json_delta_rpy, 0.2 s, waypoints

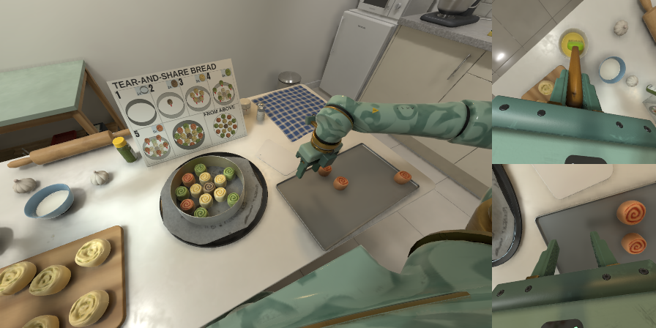R 393 -342 91, 4 4 -100, 4 -100 -4, 51. L 513 556 300, 23 16 -96, 64 -77 2, 19. Base. Head -23 51. Camera 160 -30 548, 57 -25 -78, -40 -92 0

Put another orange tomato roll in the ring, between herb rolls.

{"right": {"position": {"x": -22.9, "y": -48.2, "z": -4.9}, "rotation": {"roll": -1.1, "pitch": 1.2, "yaw": -5.0}}, "left": {"position": {"x": 0.0, "y": 0.0, "z": 0.2}, "rotation": {"roll": 0.1, "pitch": 0.0, "yaw": 0.0}, "grip": 0.09}, "base": {"forward": 0.2, "left": 0.1, "turn_left": 0.0}}
